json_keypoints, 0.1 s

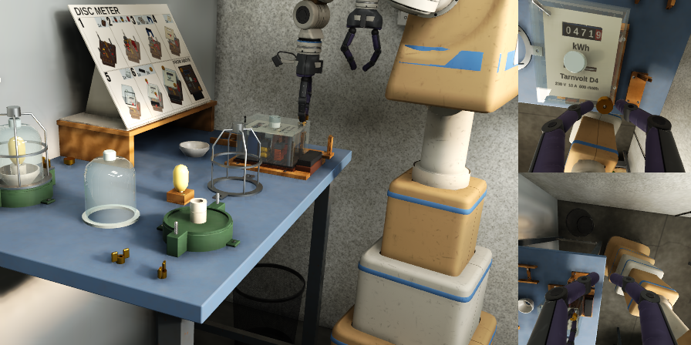R 303 -177 230, 0 0 -100, -96 -27 0, 15, tips 0 -16 146, 0 15 147. L 340 53 125, 0 0 -100, 37 -93 0, 32, tips 0 25 146, 0 -24 146. Base. Camera -299 1265 413, 50 -81 -31, -84 -54 5
{"right": {"points": [302.2, -177.4, 350.4, 319.3, -172.5, 230.4, 285.7, -181.9, 230.3], "thumb": [0.0, -16.0, 145.9], "index": [0.0, 15.5, 146.7]}, "left": {"points": [340.0, 52.8, 245.3, 349.5, 28.6, 125.2, 330.3, 77.4, 125.3], "thumb": [0.0, 24.7, 146.2], "index": [0.0, -24.3, 146.4]}, "base": [0.0, 0.0, 0.000]}

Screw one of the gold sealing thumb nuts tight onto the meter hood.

{"right": {"points": [302.1, -177.5, 350.4, 319.1, -172.8, 230.4, 285.6, -182.1, 230.3], "thumb": [0.0, -16.8, 145.9], "index": [0.0, 15.3, 146.7]}, "left": {"points": [339.9, 52.6, 245.9, 360.1, 36.5, 125.8, 319.0, 68.8, 125.9], "thumb": [0.0, 24.6, 146.1], "index": [0.0, -23.9, 146.3]}, "base": [0.2, -0.2, 0.000]}
